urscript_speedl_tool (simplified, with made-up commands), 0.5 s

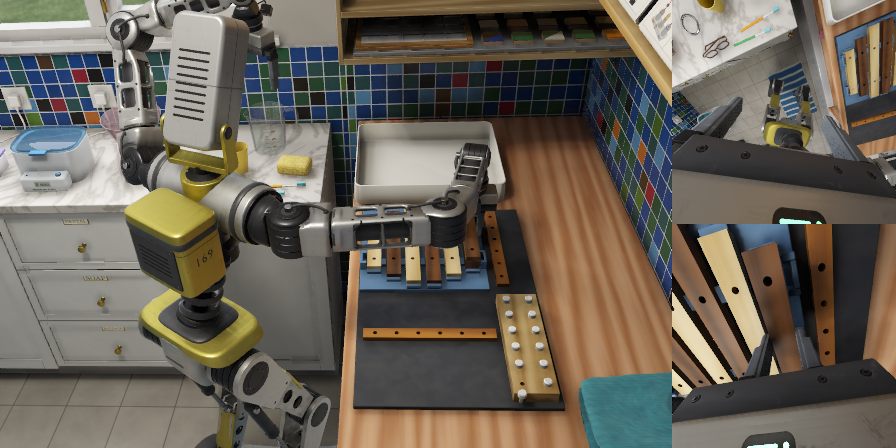R 267 1063 1361, 0 100 0, 100 0 -6, 32. L -228 705 1515, 0 100 0, 79 0 -62, 110. Base. Camera 1132, -3 60 80, 100 6 0

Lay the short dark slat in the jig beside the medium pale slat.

right: speedl(in_tool([-0.003, -0.001, 0.041, 0.00, 0.00, 0.00]), a=5)
right: rq_move(252)
left: speedl(in_tool([0.000, 0.000, 0.000, 0.00, 0.00, 0.00]), a=5)
left: rq_move(0)
set_base([0.000, 0.000, 0.000])
